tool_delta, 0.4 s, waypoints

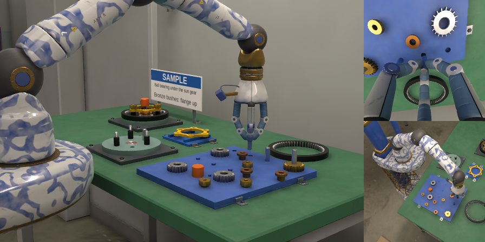R 177 332 1302, 0 100 0, 9 0 100, 6, tips 0 -11 146, 9 5 146, -10 6 146. Base. Camera 1223, 0 22 98, 100 0 0

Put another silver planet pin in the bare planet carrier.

R639530452501500508494t500514492i482489487m518489488 B500500500
